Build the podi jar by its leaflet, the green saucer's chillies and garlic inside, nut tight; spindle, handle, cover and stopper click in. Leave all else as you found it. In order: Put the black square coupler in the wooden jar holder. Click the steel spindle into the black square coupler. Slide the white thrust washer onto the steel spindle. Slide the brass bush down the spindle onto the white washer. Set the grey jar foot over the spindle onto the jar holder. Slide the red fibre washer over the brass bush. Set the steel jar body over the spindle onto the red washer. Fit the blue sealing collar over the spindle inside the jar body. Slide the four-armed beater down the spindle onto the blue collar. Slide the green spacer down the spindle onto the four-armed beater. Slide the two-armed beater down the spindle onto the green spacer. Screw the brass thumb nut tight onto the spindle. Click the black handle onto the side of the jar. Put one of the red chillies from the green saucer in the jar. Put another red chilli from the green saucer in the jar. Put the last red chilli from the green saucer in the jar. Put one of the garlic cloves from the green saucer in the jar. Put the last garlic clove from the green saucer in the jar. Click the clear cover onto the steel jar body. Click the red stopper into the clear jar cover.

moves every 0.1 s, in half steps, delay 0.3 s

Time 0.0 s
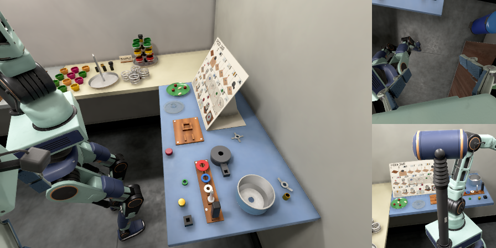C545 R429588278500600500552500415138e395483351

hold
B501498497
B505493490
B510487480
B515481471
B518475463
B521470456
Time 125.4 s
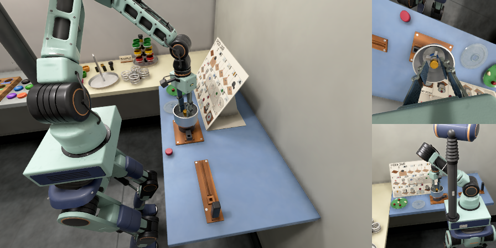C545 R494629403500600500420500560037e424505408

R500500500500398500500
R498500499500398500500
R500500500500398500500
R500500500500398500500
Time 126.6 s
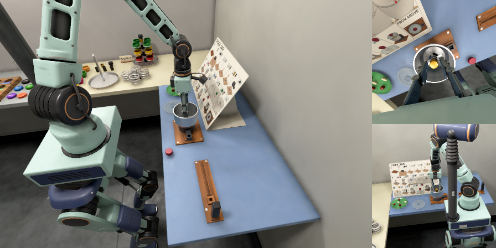C545 R494629402500600500513500401037e438492386

R500500500500400500500e513494481
R500500500500398500500
R500500500500398500500
R501500498500398500500
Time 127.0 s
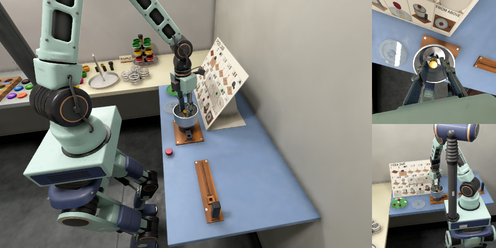C545 R494629403500600500579500438037e442491381

R500500500500398500500
R500500500500400500500
R502500501500398500500e512498485
R500500500500400500500
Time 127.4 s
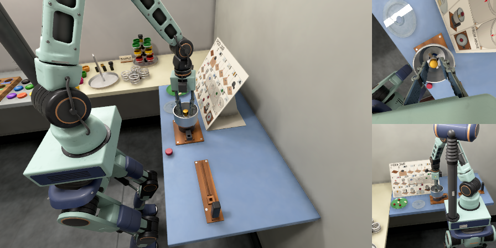C545 R494629402500600500600500502037e445490376

R500500500498400499500
R501500498500398500500
R500500500500408500500
R500500500500426500500
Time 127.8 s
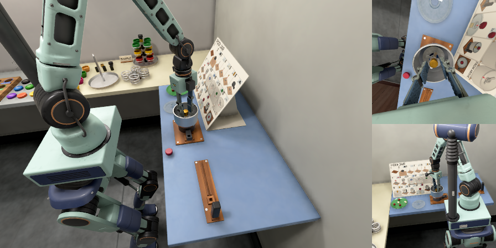C545 R494629403500600500563500578037e449489371

R500500500500454500500
R500500500500492500500
R500500500500526500476
R500500500500554500500
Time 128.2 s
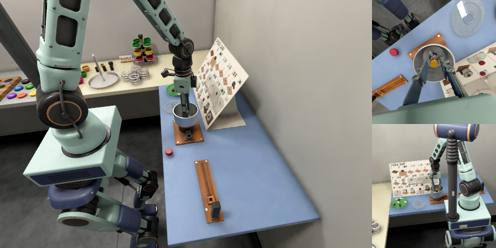C545 R494629403500600500505500600037e452489368

R500500500500578500500
R499500502500596500500e481500524
R499500502502604501500
R499500502501606498500
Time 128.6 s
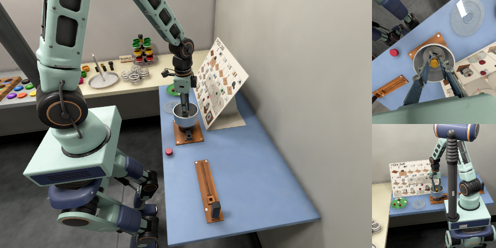C545 R494629402500600500522500597028e451489369

R500500500501606498500
R500500500500606500500
R500500500502606501500e483504526
R502500501500606500500
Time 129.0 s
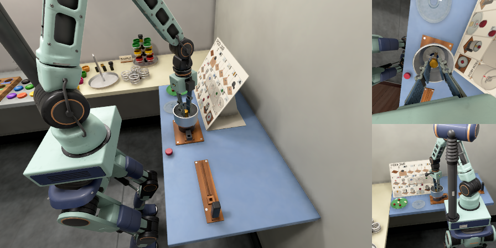C545 R494629403500600500589500546023e447490375

R499500502499606498500
R500500500501606498500
R500500500501606498500
R502500501500608500500
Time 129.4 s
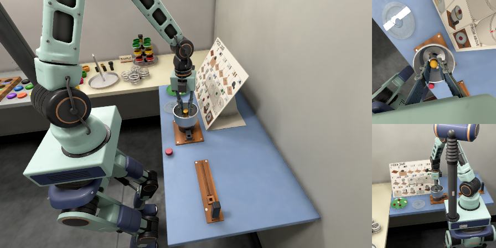C545 R494629403499600500594501467023e443490380

R502500501500606500500e477510531
R501500498500608500500
R500500500498606499500
R500500500498608499500
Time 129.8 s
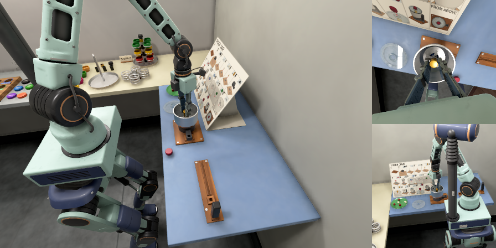C545 R494629403500600500550500414023e441491384

R500500500498604499500
R499500498500606500500e474518537
R499500498500604500500
R498500499498606499500
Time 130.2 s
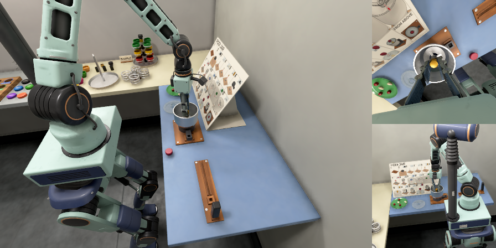C545 R494629403500600500461500408023e435495392

R498502499498606501500
R498502499499608502500
R498502499499606502500e475530541
R498502501499604502500
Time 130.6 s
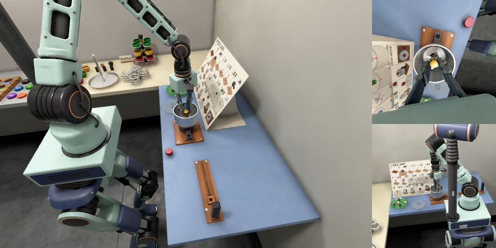C545 R494629403500600501411501454023e430498398

R498502501499606502500
R498502499499606502500
R498502499499606502500e480538538
R498502499499606502500
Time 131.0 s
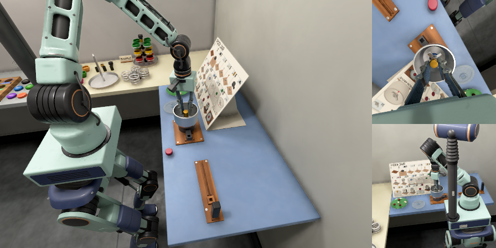C545 R494629402500600500406500534023e425504406

R498502501499596502500
R498502501500580500500
R499502502500552500500
R500502500499524502500
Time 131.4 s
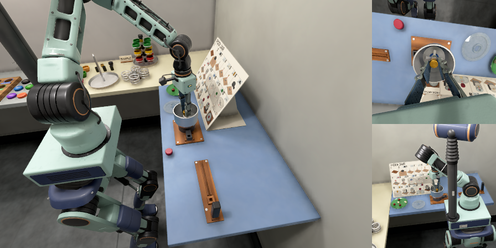C545 R494629402500600500468500595023e420513415

hold
R500502500502500501500
hold
hold
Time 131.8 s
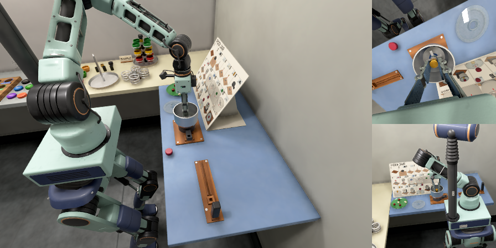C545 R494629403500600499500501600023e419515417

R498502499500474500513e501496496
R498502499500448500500
R500500500502424501500
R502498499502406501500
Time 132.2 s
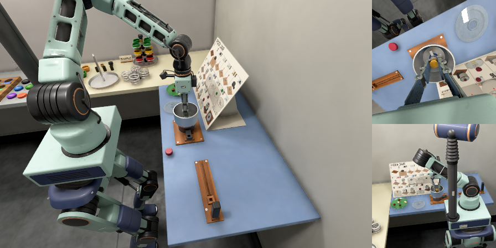C545 R494629403500600500501500600023e419515417

R501500498500400500500e518468472
R500500500500398500500
R500500500500398500500
R502498501500398500500
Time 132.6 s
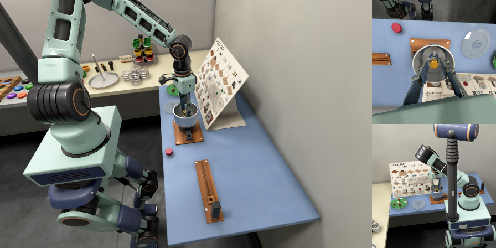C545 R494629402500600500441500581037e422508411

R500498500500396500500e519474468
R500500500500398500500
R500500500500398500500
R500500500500398500500
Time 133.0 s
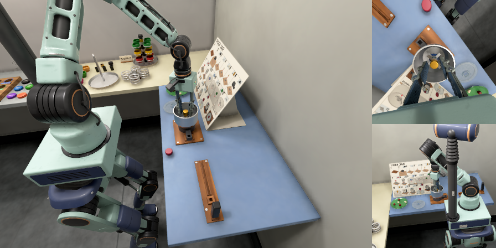C545 R494629403500600500401500516037e427502403

R500500500500398500500
R500500500500400500500e520482470
R500500500500398500500
R500500500500396500500
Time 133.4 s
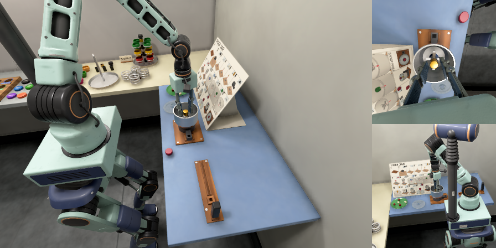C545 R494629403500600500419500441037e432496396

R502500499500400500500
R500500500500398500500e517490474
R500500500500396500500
R500500500500398500500
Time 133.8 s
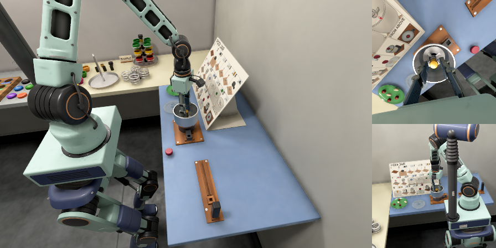C545 R494629402500600500483500401037e437493389

R500498500500398500500
R500500500500398500500
R500500500500398500500
R500500500500398500500e515496483
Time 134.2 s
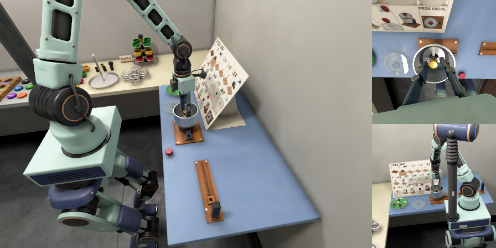C545 R494629402500600500549500413037e440492384

R500500500500398500500
R500500500498398499500
R501500498498398499500
R500500500500400500500
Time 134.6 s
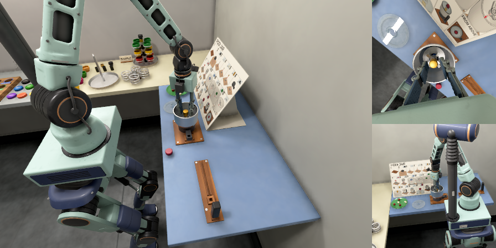C545 R494629403500600500598500483037e445490378

R500500500500398500500
R500500500500400500500
R500500500500398500500e513500483
R500500500500400500500
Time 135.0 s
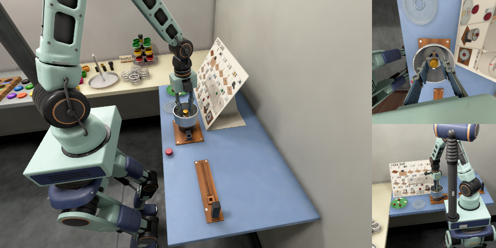C545 R494629403500600500582500557037e448489373

R500500500500416500500
R501500498500438500500
R500500500500474500500
R498500499500508500476
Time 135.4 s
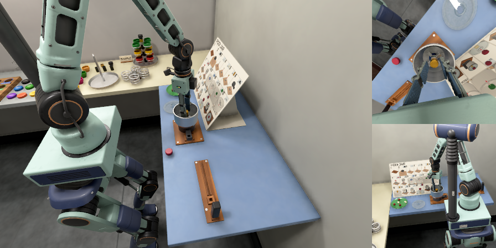C545 R494629403500600500520500598037e451489369

R500500500500542500500
R500500500500568500500
R499500502500586500500
R499500502500600500500
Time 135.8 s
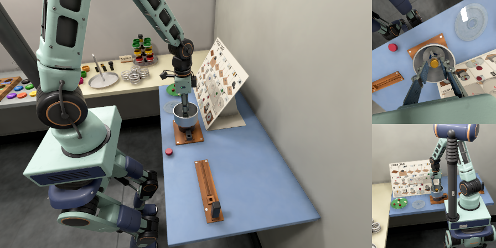C545 R494629402500600500509500600033e451489368

R500500500500604500500e483502526
R500500500502608501500
R499500502502606501500
R499500502500606500500
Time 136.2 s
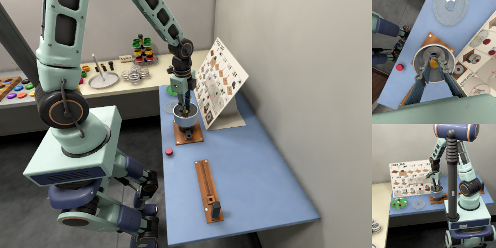C545 R494629402500600499570500571024e448490373

R499500502500606500500e481504526
R500500500501606498500
R500500500501604498500
R502500501500604500500
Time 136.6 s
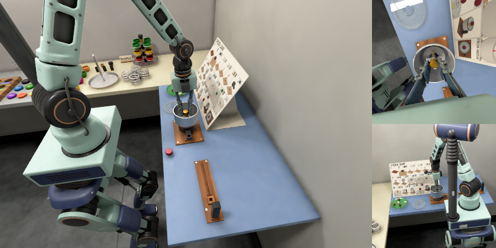C545 R494629402500600499600500497023e445490378

R502502501500606500500e480508528
R500500500501606498500
R500500500501606498500
R501502498500606500500e477512533
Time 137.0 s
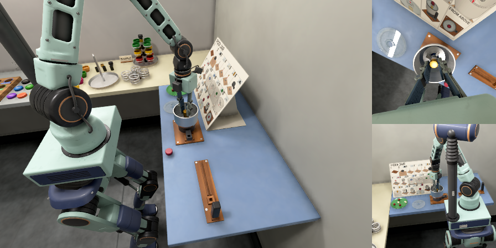C545 R494629403499600500575500433023e442491382

R501502498498606499500
R500500500498606499500
R500500500498606499500
R499502498498604499500
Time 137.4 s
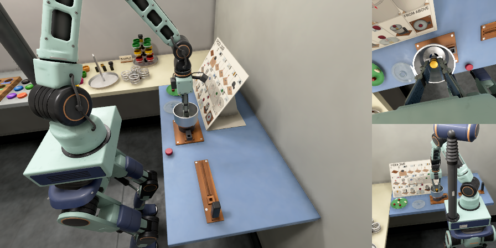C545 R494629403499600501502501400023e438493388

R499500498498606499500e475522539
R499500498499608502500
R500500500499606502500
R498502501498606501500e472530542
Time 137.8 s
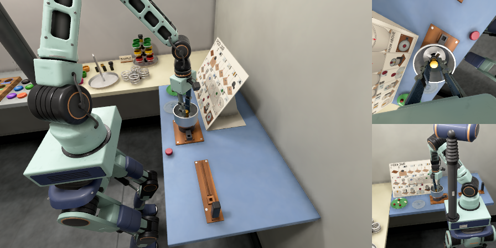C545 R494629403500600501430501429023e433496395

R498502501498606501500
R498502501500604500500
R498502499500606500500e478534538
R498502499499606502500
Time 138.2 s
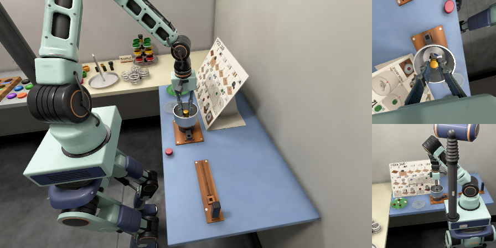C545 R494629402500600500400500503023e427501403

R498502499499608502500
R498502499499604502500e481540532
R498502499501590502500
R499502502500568500500
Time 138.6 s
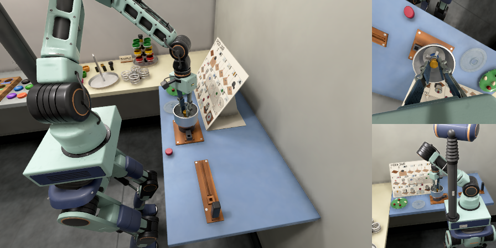C545 R494629402501600500441500581023e421510413

R499502502500536500500
R500502500500512500500
hold
hold
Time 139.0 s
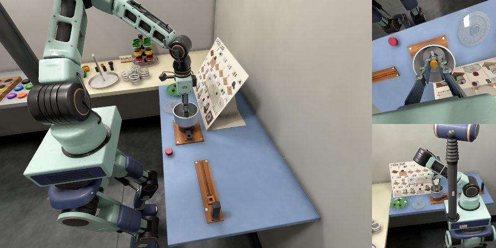C545 R494629403500600500497500600023e418515417

R500502500502476501513
R500502500500448500500e509484488
R501500498500424500500
R500500500500406500500
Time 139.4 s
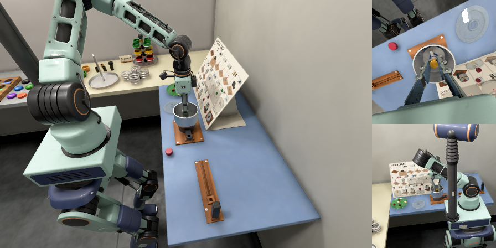C545 R494629402500600500499500600023e418516417

R500498500500400500500e518468472
R500498500500398500500
R500500500500398500500
R502500499500398500500
